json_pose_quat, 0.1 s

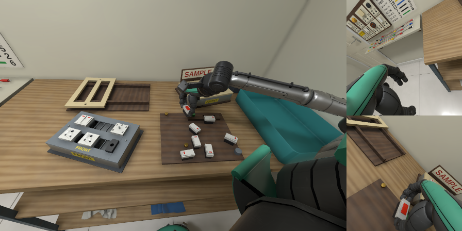R 428 -364 79, 0 1 -100, 98 -22 0, 41, tips 15 19 124, 23 74 125, 6 74 125, -10 40 59, -21 40 54. L 422 520 195, 0 0 -100, -100 0 0, 55, tips 15 -12 124, 24 -81 126, 6 -82 125, -10 -40 66, -21 -39 60. Base. Head -35 37. Camera 132 -50 435, 56 -46 -68, -57 -82 8
{"right": {"position": [0.428, -0.364, 0.079], "rotation": [0.003, -0.780, -0.625, -0.002], "gripper": 0.041, "thumb": [0.015, 0.019, 0.124], "index": [0.023, 0.074, 0.125], "middle": [0.006, 0.074, 0.125], "ring": [-0.010, 0.040, 0.059], "little": [-0.021, 0.040, 0.054]}, "left": {"position": [0.422, 0.520, 0.195], "rotation": [0.001, 0.707, -0.707, 0.001], "gripper": 0.055, "thumb": [0.015, -0.012, 0.124], "index": [0.024, -0.081, 0.126], "middle": [0.006, -0.082, 0.125], "ring": [-0.010, -0.040, 0.066], "little": [-0.021, -0.039, 0.060]}, "base": [0.000, 0.000, 0.000], "head": [-0.617, 0.641]}

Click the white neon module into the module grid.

{"right": {"position": [0.429, -0.353, 0.100], "rotation": [0.003, -0.788, -0.615, -0.002], "gripper": 0.026, "thumb": [0.016, 0.030, 0.123], "index": [0.023, 0.069, 0.124], "middle": [0.006, 0.069, 0.124], "ring": [-0.010, 0.041, 0.057], "little": [-0.021, 0.041, 0.052]}, "left": {"thumb": [0.015, -0.011, 0.124], "index": [0.024, -0.082, 0.126]}}
